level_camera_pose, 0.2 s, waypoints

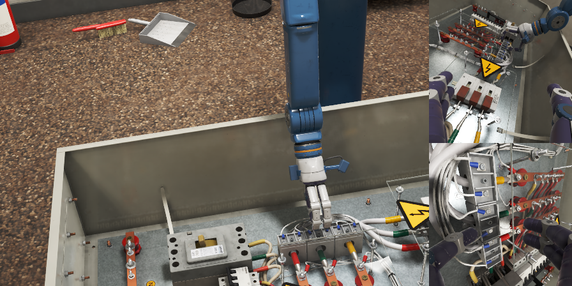R 128 1044 1003, 7 83 -56, 9 -57 -82, 59, tips 0 -39 138, 12 38 139, -12 38 139. L 491 887 1057, -84 52 -14, -34 -31 89, 126, tips 0 75 145, 12 -74 147, -12 -74 147. Camera 1668, -6 62 78, 100 9 0
R532761501507583444509443418059t500500500i500500500m500500500 L623722514416552486466469589126t500500500i500500500m500500500

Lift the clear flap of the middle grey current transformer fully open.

R532765500506582443509443418060
